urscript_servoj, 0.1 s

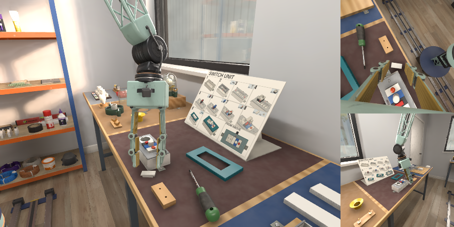R joints 10 34 120 -30 38 -39, 599 -208 56, -20 -27 -94, -81 59 0, 60. Torso joints 92. Base. Camera 412 -710 390, 45 83 -33, 87 -48 -3
servoj([0.1789, 0.6020, 2.0978, -0.5173, 0.6654, -0.6779])
rq_move(168)
set_torso([0.092])
set_base([0.000, 0.000, 0.0000])

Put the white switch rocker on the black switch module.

servoj([0.1819, 0.6110, 2.1026, -0.5288, 0.6525, -0.6681])
set_base([0.000, 0.000, 0.0004])
